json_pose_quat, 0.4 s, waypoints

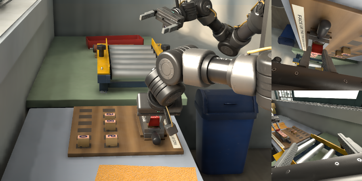R 515 -301 219, 67 73 -13, 73 -62 30, 110. L 503 247 58, 9 -70 -71, 99 13 0, 29. Base. Camera 515 1311 512, 4 -94 -33, -100 -5 2
{"right": {"position": [0.515, -0.301, 0.219], "rotation": [0.171, -0.635, -0.402, -0.638], "gripper": 0.110}, "left": {"position": [0.503, 0.247, 0.058], "rotation": [0.288, 0.607, 0.696, -0.254], "gripper": 0.029}, "base": [0.000, 0.000, 0.000]}

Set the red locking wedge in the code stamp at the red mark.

{"left": {"position": [0.503, 0.247, 0.044], "rotation": [0.288, 0.607, 0.696, -0.253], "gripper": 0.019}}
